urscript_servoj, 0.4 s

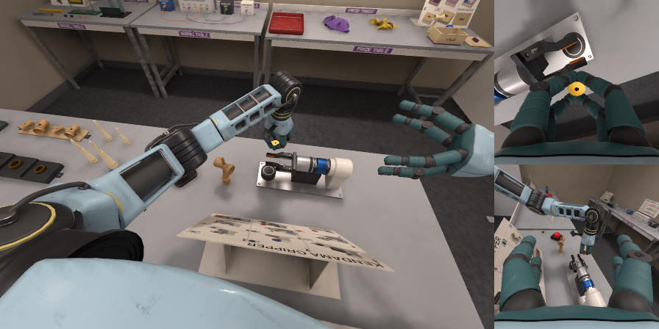R joints 20 44 0 113 116 -74 30, 456 -150 1222, 17 96 -20, 97 -13 21, 112, tips 19 -66 131, 19 66 131, -19 66 131, -19 -66 131. L joints 60 10 -50 63 -136 100 114, 584 93 983, 6 0 -100, 22 97 2, 0, tips 19 6 131, 19 -5 131, -19 -6 131, -19 5 132. Torso joints 790. Base. Camera 123 25 1480, 55 21 -81, 36 -93 0
servoj([0.3542, 0.7729, 0.0001, 1.9782, 2.0211, -1.2843, 0.5321]) # right
rq_move(0) # right
set_thumb([0.019, -0.066, 0.131]) # right
set_index([0.019, 0.066, 0.131]) # right
set_middle([-0.019, 0.066, 0.131]) # right
set_ring([-0.019, -0.066, 0.131]) # right
servoj([1.0434, 0.1672, -0.8641, 1.1032, -2.3661, 1.7427, 1.9908]) # left
rq_move(255) # left
set_thumb([0.019, 0.006, 0.131]) # left
set_index([0.019, -0.005, 0.131]) # left
set_middle([-0.019, -0.006, 0.131]) # left
set_ring([-0.019, 0.005, 0.132]) # left
set_torso([0.790])
set_base([0.000, 0.000, 0.0000])

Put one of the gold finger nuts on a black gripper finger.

servoj([0.3555, 0.7730, -0.0007, 1.9801, 2.0207, -1.2835, 0.5342]) # right
servoj([1.1118, -0.0067, -0.8544, 0.8644, -2.3972, 1.7350, 2.4668]) # left
rq_move(254) # left
set_thumb([0.019, 0.001, 0.128]) # left
set_index([0.019, 0.004, 0.127]) # left
set_middle([-0.019, 0.005, 0.126]) # left
set_ring([-0.019, -0.005, 0.127]) # left
set_base([0.000, 0.000, 0.0003])
